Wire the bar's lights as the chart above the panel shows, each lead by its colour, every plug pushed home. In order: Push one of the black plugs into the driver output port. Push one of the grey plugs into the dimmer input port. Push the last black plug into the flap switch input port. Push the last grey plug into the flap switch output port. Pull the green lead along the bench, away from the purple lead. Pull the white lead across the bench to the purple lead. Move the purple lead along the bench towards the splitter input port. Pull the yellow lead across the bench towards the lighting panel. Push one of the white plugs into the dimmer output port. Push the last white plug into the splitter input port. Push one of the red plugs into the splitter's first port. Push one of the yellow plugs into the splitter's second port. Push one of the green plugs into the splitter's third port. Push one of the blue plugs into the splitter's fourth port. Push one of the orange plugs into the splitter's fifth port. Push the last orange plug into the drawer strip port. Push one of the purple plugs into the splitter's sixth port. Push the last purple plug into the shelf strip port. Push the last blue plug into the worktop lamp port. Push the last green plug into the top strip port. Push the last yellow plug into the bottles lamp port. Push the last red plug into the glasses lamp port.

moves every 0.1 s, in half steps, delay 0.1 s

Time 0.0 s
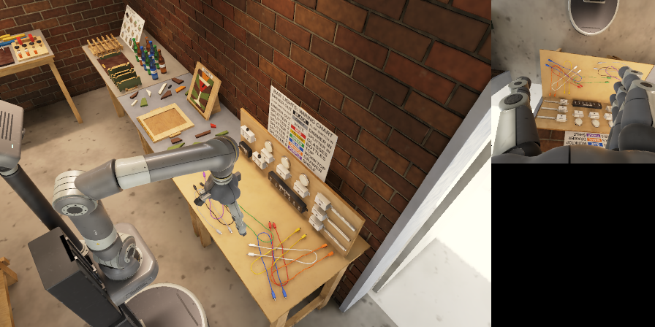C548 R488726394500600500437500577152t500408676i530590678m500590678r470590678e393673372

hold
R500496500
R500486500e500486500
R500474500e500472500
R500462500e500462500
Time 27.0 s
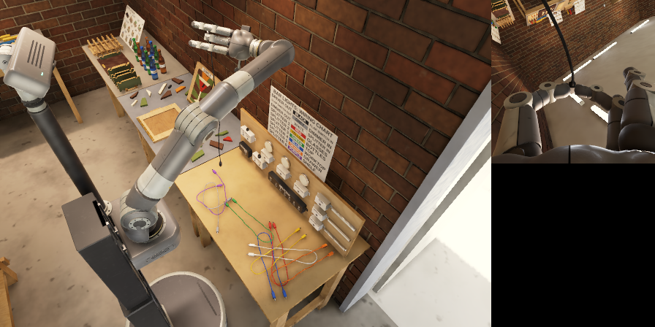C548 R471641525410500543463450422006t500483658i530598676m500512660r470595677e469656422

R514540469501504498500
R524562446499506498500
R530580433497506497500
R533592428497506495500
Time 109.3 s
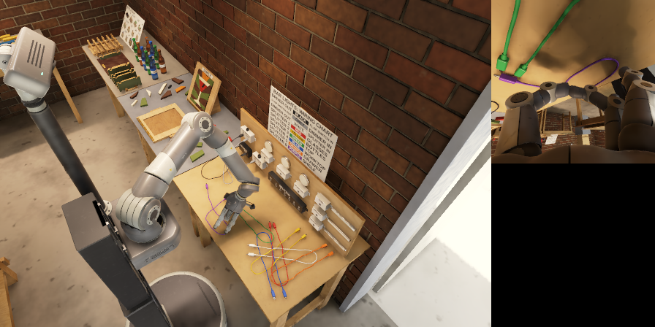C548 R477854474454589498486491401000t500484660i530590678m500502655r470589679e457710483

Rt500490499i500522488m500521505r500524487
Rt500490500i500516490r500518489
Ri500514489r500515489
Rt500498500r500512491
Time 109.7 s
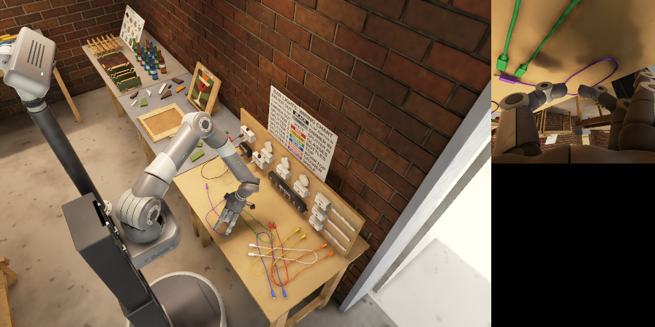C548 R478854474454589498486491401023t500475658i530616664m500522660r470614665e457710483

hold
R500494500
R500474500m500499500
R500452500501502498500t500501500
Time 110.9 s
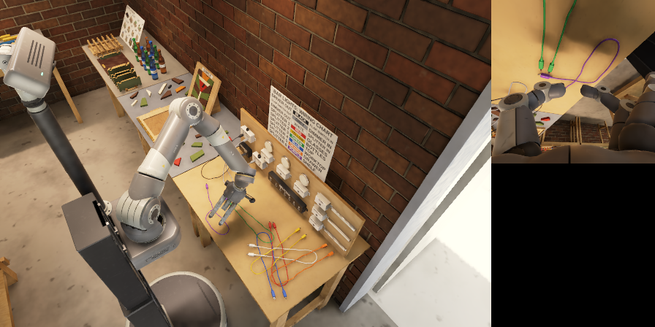C548 R485837481474596514442496419024t500475658i530624657m500523660r470625657e447689480

R523544524494540484500
R518558519493532488500
R512556511496520493500
R506540508499508496500
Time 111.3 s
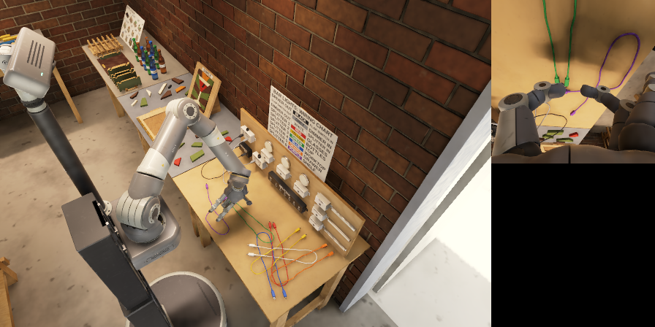C548 R489847485488598514422499438024t500475658i530624657m500523660r470625657e445697484

R503520503
R502506501501500498500
hold
hold
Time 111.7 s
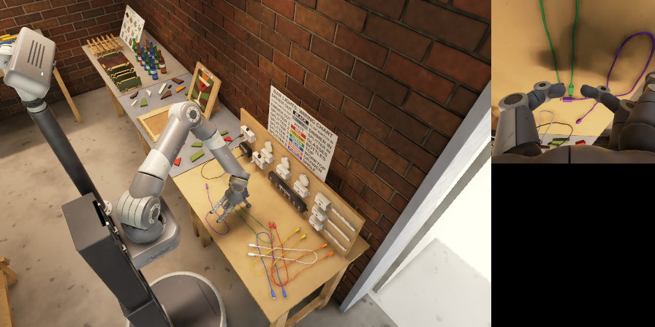C548 R490851486490598514420500439024t500475658i530624657m500523660r470625657e446699485

R500520500
R500540500
R502546501
R501542502
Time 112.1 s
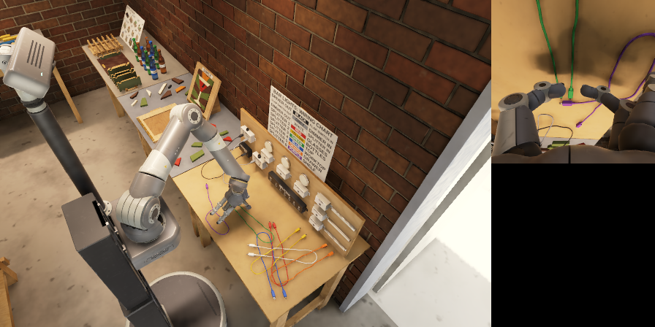C548 R490857486490599514420500439024t500475658i530624657m500523660r470625657e448705486

R500536500e506534508
R501528498
R500516500
hold
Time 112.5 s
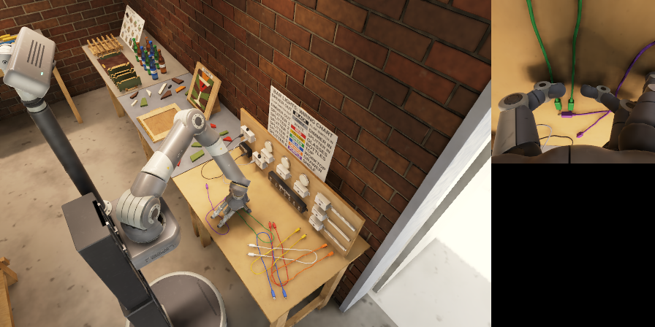C548 R490864486490598514420500439024t500475658i530625657m500523660r470625657e449710487

hold
Rt500503500m500496500
Rt500504500
Rt500504500m500495500
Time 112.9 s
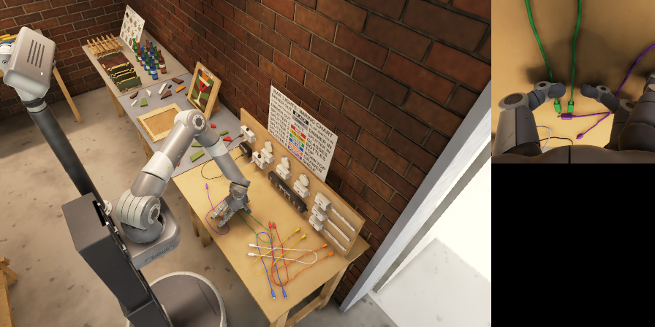C548 R491864486490599514420500439021t500476658i530625656m500521660r470625657e449710487

Rt500504500m500495500
Rm500496500
Rt500503500m500495500
Rt500504500m500495500
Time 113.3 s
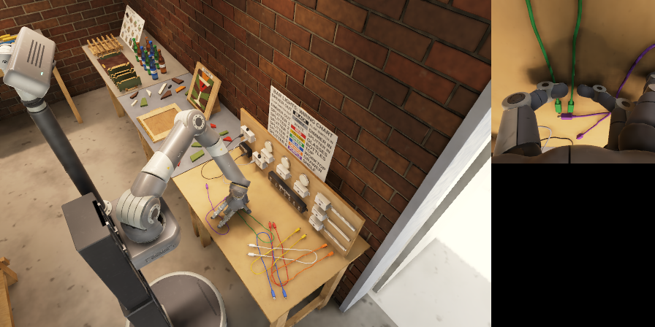C548 R491864486490599514420500439012t500480658i530625656m500516660r470625657e449710487

Rt500504500m500495500
Rt500504500m500495500
Rt500504500m500495500
Rt500504500m500495500
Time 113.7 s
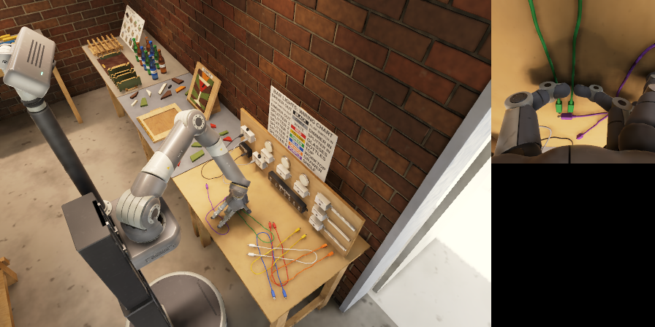C548 R491864486490599514420500439002t500484658i530625656m500510660r470625657e449710487

Rt500505500m500495500
Rm500495500
Rt500502500
Rt500506496i500497503m500490494r500498501
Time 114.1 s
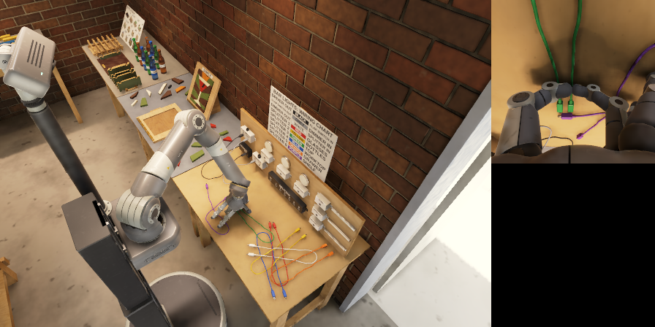C548 R491864486490599514420500439000t500486659i530625656m500507661r470625657e449710487

Rt500513492i500493506m500481487r500495504
R500502500t500518488i500493506m500474480r500493506
R500488500i500493506r500492506
R500472500i500492506r500492506
